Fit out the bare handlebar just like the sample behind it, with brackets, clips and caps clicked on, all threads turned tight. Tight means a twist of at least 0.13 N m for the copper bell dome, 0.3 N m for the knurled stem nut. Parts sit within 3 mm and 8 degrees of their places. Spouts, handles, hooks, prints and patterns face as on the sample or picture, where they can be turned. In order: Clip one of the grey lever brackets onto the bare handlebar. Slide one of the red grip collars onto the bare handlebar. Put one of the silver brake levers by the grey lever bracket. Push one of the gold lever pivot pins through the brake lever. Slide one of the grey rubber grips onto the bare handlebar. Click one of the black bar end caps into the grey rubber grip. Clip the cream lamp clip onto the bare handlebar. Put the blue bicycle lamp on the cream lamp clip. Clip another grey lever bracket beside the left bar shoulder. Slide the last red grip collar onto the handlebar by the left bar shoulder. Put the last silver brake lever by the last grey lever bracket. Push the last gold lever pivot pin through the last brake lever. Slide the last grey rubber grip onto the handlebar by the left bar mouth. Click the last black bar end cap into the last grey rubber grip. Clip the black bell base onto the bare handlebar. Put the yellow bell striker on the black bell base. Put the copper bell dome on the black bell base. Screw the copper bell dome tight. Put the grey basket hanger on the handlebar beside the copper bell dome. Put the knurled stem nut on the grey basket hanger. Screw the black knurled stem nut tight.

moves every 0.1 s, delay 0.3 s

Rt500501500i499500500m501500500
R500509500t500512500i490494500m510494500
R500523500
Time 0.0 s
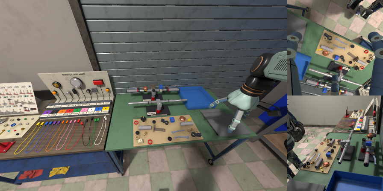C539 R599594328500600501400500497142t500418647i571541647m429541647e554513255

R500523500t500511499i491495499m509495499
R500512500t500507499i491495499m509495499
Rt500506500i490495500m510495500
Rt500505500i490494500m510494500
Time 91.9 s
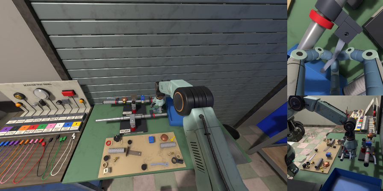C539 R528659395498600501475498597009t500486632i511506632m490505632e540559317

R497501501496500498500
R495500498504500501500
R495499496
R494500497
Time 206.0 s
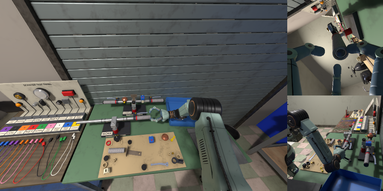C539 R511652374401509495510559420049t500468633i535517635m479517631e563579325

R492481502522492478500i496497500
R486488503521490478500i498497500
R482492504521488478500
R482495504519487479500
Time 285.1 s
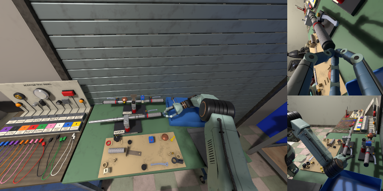C539 R542658384413548487547588508000t500492647i506504648m492505647e574580323

R492501499t500506498i492494496m508495496
R491501499t500511494i484489489m516491490
Rt500518489i475484480m524485481
Rt500518487i473482476m527483477
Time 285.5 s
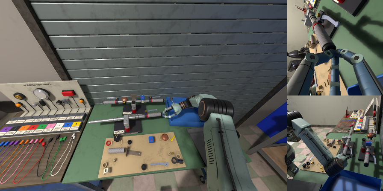C539 R539659384413548487547588508000t500494646i505505648m493504647e573579323

Rt500515490i476484480m524485481
Rt500511493i480485485m519488486
R494502499t500510495i481486487m518488488
R492502499t500510494i481486486m519488487
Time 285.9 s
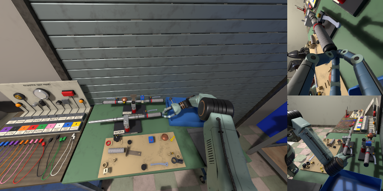C539 R538659384413548487547588508000t500497644i504506647m494505647e572578323

R490502499t500512494i480485485m520487486
R490502499t500513493i479484483m521486484
Ri478483482m522485483
Rt500513492i476482480m523484482
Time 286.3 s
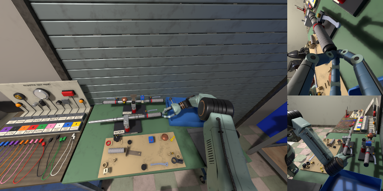C539 R538659383413548487547588508000t500498644i505506648m493506647e572578323

Rt500514492i475481480
R490503499t500514491i474481478m525483480
R488502498t500515490i473480477m525483479
R487502498t500515490i472479476m526482478
R487502498t500515491m527481478
Rt500515491
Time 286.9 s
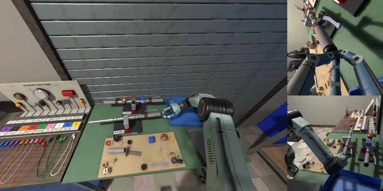C539 R537659383413548487548588508000t500499643i504507648m494507647e571578323

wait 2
R485502498
R483502498
Rm527480477
R484503498
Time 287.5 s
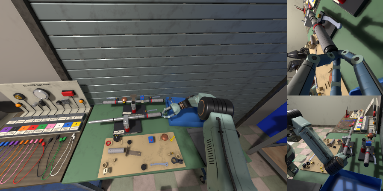C539 R537658383413548488548587508000t500501643i504508648m494508647e571577323

hold
hold
R483503498
R481504498
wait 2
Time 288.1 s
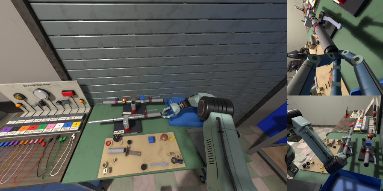C539 R536658383414549488548587508000t500502642i504509648m494509648e570577323

hold
hold
R487503498i473478475
hold
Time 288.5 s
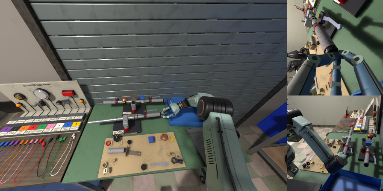C539 R535658383413549488548587508000t500502642i504509648m494508648e570577323

Ri473478476
hold
hold
hold
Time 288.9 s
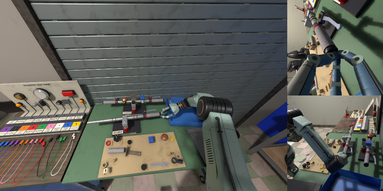C539 R534658383413548487548588508000t500501643i504509648m494508647e570577323

hold
hold
hold
hold
hold
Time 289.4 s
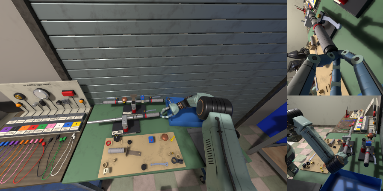C539 R534659383413548487548588508000t500501643i504509648m494508647e570577323

hold
hold
hold
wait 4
R500502500t500515490
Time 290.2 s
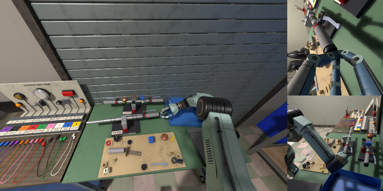C539 R533659383413548487547588508000t500500643i504508648m493507647e570577323

R506502500
R509501501t500511493i479483483m521485484
R511500502500500501500t500505497i487489491m513491492
R507499501499500507500t500499500i495494497m504496497
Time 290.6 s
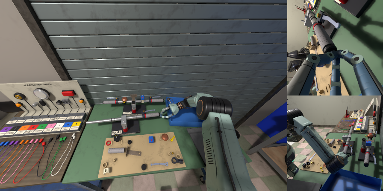C539 R534659383413548487547588508000t500498644i504507648m493506647e570577323

R502497500498500513500t500499499i495495496m504497497
R500496499498500515500t500500499i495496496
R501496499499500515500
R501498499500500510500
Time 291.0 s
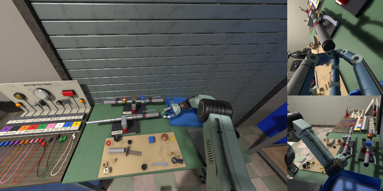C539 R538658383410542486541591507000t500495646i505506648m492505648e573581324

hold
hold
hold
R498500500t500501499
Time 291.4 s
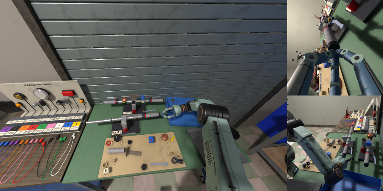C539 R538657383405526486526597506000t500494645i506505648m492505647e576589325

R495500499
R494500499
R494500499
R493500499i495497497
R494500499
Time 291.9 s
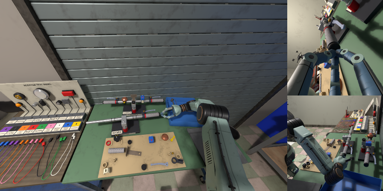C539 R537657383404526486525597506000t500494645i505505647m492504647e575589325

R494500499m506498497
hold
hold
R493500499
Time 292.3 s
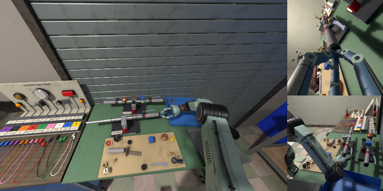C539 R534657382404526486525597506000t500494645i505505647m492505647e574588325

R490500499
hold
Rm506497498
Rt500508496i486490491m515492491
Rt500516491i477485482m524486483
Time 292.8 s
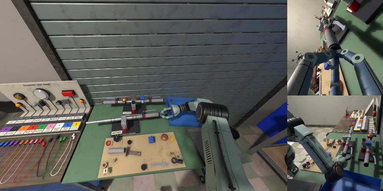C539 R534657382404526486525597506000t500494645i505506647m492505647e573587325

Rt500519489i474483478m527484479
R489501498i474483479
R487501498t500518489
Ri475482479
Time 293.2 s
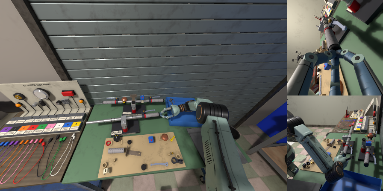C539 R534656382404526486525597506000t500496644i504506646m493504646e573587325

hold
Rt500518489i474481479
hold
R490501498m526484480
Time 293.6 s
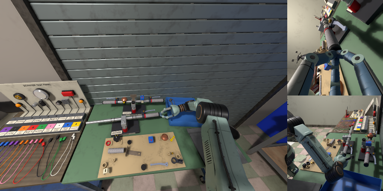C539 R533656382404526486525597506000t500497644i504506646m494505646e573587325

R502498499501499499500t500509493i483487486m518489487
R513494500504498496500t500493499i502497496m501499496
R513487499511497489500t500481502i515505500m488507500
R506481498517495484500t500482502i516507501m487508501
R498478496519492481500i513507502
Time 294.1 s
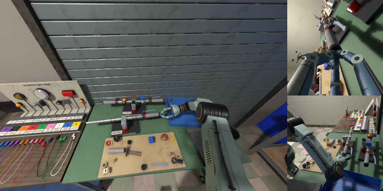C539 R535656382405527486526596506000t500496645i504506647m493504646e574587325

R496480495519491480500
R497478496518490481500t500499500i502501500
R498478496515490483500
R499486497509493489500
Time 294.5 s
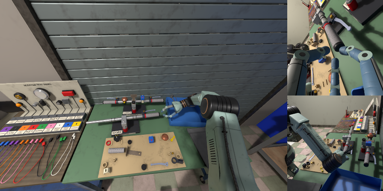C539 R538650382414549487544585529026t500478646i518511647m482510646e571570321

R499496499503497496500
hold
hold
Rt500500501
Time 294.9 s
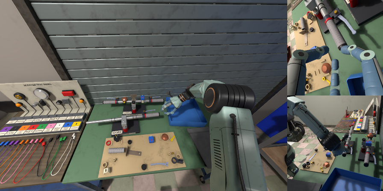C539 R537642380429570490556564552030t500477646i520512647m480511647e565554314

Rt500492503i508504502m493504502
Rt500474506i524514505m476514505
Rt500455503i540523503m460523503
Rt500455498i543525498m457525498
Rt500465494i531518495m469518495
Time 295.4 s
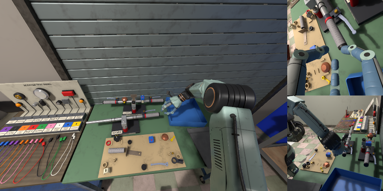C539 R537642380429570490556564553033t500475647i521512647m479512647e565554313

Ri516509495m484509495
hold
hold
Rt500501500
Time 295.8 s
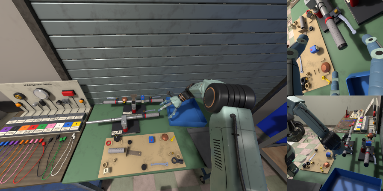C539 R537642380429570490556564553135t500425649i565538649m435538649e565554313

R499500499t500507501i495497500m505497500
R493501493502499499500t500514500i490494500m510494500
R485503486504497498500i490494500m510495500
R479504480505495497500t500509499i491495499m509495499
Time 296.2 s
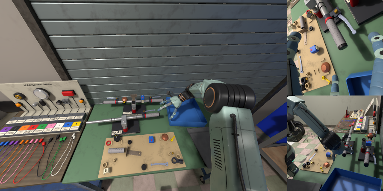C539 R537642380429570490556564553142t500417646i571541647m429541647e565554313

R475506477506493497500t500506500i491495500m509495500
R473506475508491496500t500505500i490494500m509494500
R472506474509490495500t500505500i489494500m510494500
R472506473510489495500t500506500i490494500m510494500
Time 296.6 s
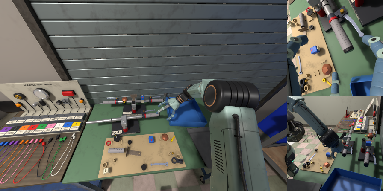C539 R533643376431572491556561557124t500431647i561535647m439535647e561549310

R473506474510488495500t500507500i490494500m510495500
R473506474510487495500t500508500i490494499m510494500
R472506474511486494500t500508500i490494495m510494496
R472506474511485494500t500509500i490494491m510494492
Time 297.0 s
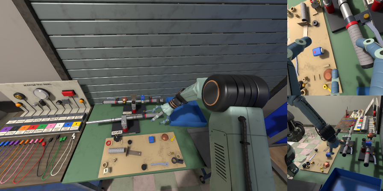C539 R520646364438578492550548573099t500438647i547527647m452528647e554540304

R472506474510484494500t500509500i488493487m511494487
R471506474510484494500t500511496i490494490m510494489
R472506475510484493500t500512492i491495495m510495494
R472506474510483493500t500512489i497499499m503498498
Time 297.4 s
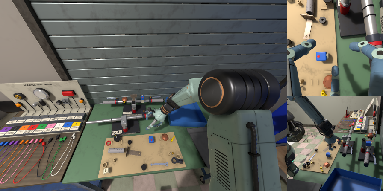C539 R508649353446584493536531588072t500448647i535520642m465520643e546534297

R472507473510482493500t500512489i497498499m504498499
R473506474509482493500t500510493
R473506475508482493500t500507497i499499499m501499499
R472506475507482493500t500498504i495497498m505497498
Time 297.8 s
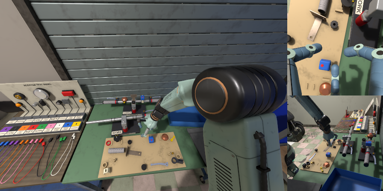C539 R496652341457590494515513598046t500463639i524514633m476514633e539529291

R472506474507481493500t500493503i499500500m501500500
R473506475506482493500t500499499i500500501
R472507474505482493500t500503497
R472507475505483493500
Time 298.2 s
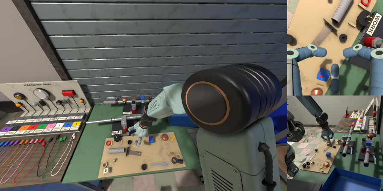C539 R484655330469595496488500599037t500472634i522513632m478513632e531528285

R472506475505483493500t500503499m499500500
R471506474504483493500t500503499
R472507474503484494500
R473507474502485494500
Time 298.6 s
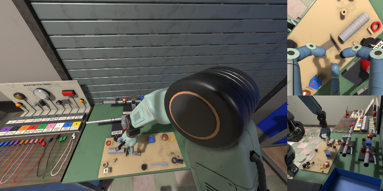C539 R472658319480598497462495592037t500471633i522512633m478513632e522528282

R472506474502485494500
R472507474501486495500
R473507475501488496500
R475507477501490496500
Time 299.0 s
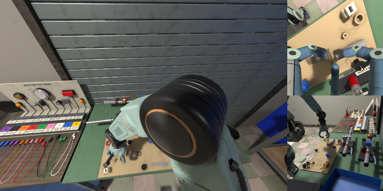C539 R460661307491600499440495580035t500474632i522512633m478513632e511531278

R479508480500492497500
R485511486500495498500
R491512492500497499500
R497508497
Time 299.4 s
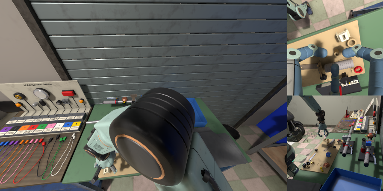C539 R448664296498600500426498567035t500474632i522512633m478513632e501535274

hold
hold
R500500500
R499502500500501500500
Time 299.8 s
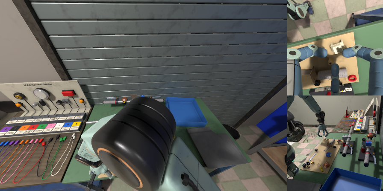C539 R444668292501600500422500563035t500474632i522512633m478513632e496538273

R498509501500508500500
R497517501500514501500
R497519501500510501500
R499516500
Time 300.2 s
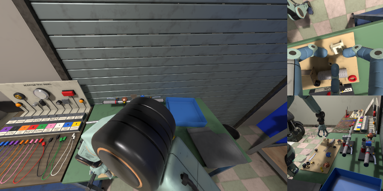C539 R444669292500600500423500563035t500474632i522512633m478513632e495539273

R500509500
R501503500
R501500500500500500500
R500500500
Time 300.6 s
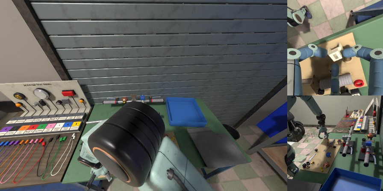C539 R443676292500600500432500573035t500474632i522512633m478513632e492543275

Rt500505500i496498500m504498500
hold
Ri495497500m504498500
Rt500503500i495497500m504497500
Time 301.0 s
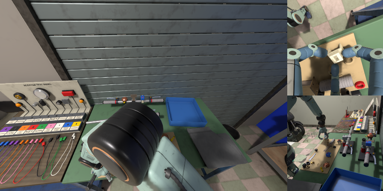C539 R443677292500600500432500573035t500474632i522512633m478513632e491544276

Rt500503500m504497500
hold
Rt500501499i496498498m503498498
Rt500506496i489494492m510494493
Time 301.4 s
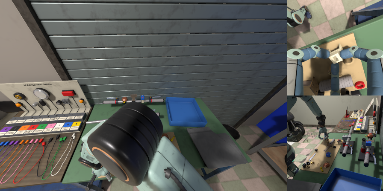C539 R443677292500600500432500573025t500479632i517510633m482511632e491544276

Rt500511492i483490486m516491487
Rt500512492i483490487m517491487
R500499500i485491489
R500496500t500509494i487492491m514492490
R500492500t500507496i490494494m511494493
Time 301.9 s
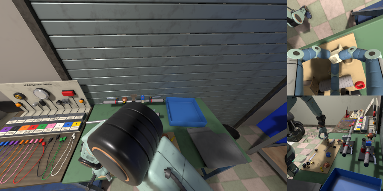C539 R443677292500600500432500573020t500481632i514508632m484509632e491544276

R500487500t500506496m510494493
R500485500i491495494
R500489500
hold
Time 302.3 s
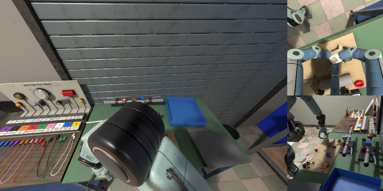C539 R443676292500600500432500573020t500481632i514508632m484509632e492542275

hold
Ri492495495
R501498501
R504487507500503500500
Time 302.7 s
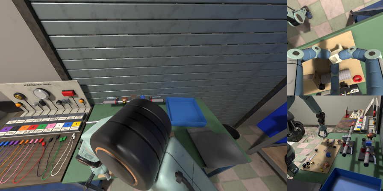C539 R443671293500600500432500573020t500481632i514508632m484509632e494540274

R509475515500507500500
R517474529499514500500
R524479542499521500500
R527484547499527499500
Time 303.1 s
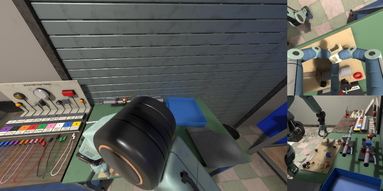C539 R444667295500600500434500575020t500481632i514508632m484509632e496539274

R528484548500530499500
R527484547500532499500
R527485546500533499500t500507496i490494494m511493492
R525486545500533499500t500508495i490494493
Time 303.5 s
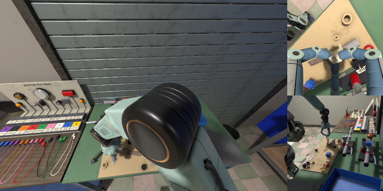C539 R454658312500600498463501593020t500481632i514508632m484509632e506534279

R525486544500532499500t500509494i488493492m513492490
R525486544500532499500
R524486546500532499500
R521487549499531499500
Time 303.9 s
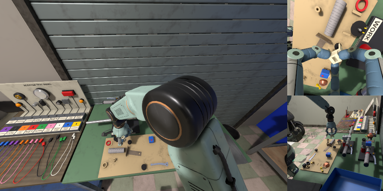C539 R465652330499600498505502600020t500481632i514508632m484509632e514534285

R517489552499530499500
R512491554500527498500
R509495553500523498500
R506504541501516499500
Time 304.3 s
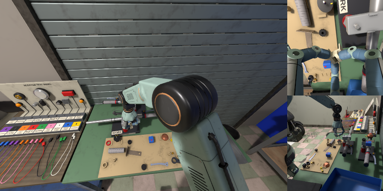C539 R476645353499600496556504583020t500481632i514508632m484509632e519537293

R504511526501509500500
R501509512
Rt500506496i493495495m509493493
hold
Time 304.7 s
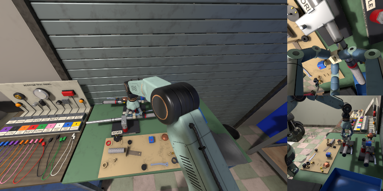C539 R480644371500600496577503564020t500481632i514508632m484509632e519548303

Ri493495496
R500500500i492496496
R500501501500499499500
R500503501500498499500
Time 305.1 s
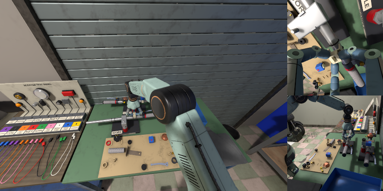C539 R480647374499600496579503561020t500480632i514508632m484509632e518551306

R500506501
R500507500
R499505500
R498503499
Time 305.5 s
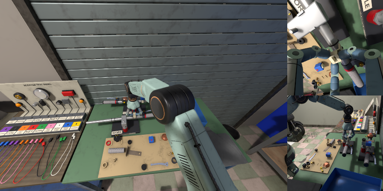C539 R480648375500600496578502563020t500480632i514508632m484509632e518552306

R499503500
R500504500
R500506500t500507495i493495495m511493492
R500508500t500507496i493495496m510494493
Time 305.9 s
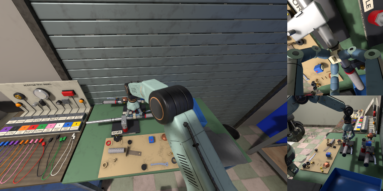C539 R480650375500600496578502563020t500480632i514508632m483508632e517553307

Rt500508495i491494495m511493492
Rt500507496i493495496m510493493
hold
Rt500508495i491494494m511493492
